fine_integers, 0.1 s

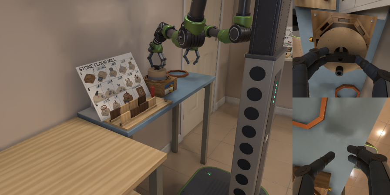R 434 -357 962, 0 0 -100, -93 -38 0, 26, tips 0 -22 146, 12 20 147, -12 21 147. L 525 -57 993, -2 0 -100, 100 1 -2, 52, tips 0 35 145, 12 -33 146, -12 -36 146. Base. Camera -346 1155 1387, 58 -72 -38, -79 -61 -3
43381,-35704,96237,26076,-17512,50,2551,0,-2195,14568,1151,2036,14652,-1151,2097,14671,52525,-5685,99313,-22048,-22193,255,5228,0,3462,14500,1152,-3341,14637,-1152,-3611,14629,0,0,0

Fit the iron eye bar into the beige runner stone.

43578,-35734,96163,26067,-17504,32,2580,0,-2254,14522,1152,2072,14662,-1151,2150,14678,52672,-5719,98506,-22031,-22195,246,3479,0,2651,14346,1151,-2828,14573,-1151,-2814,14477,-7,1,0
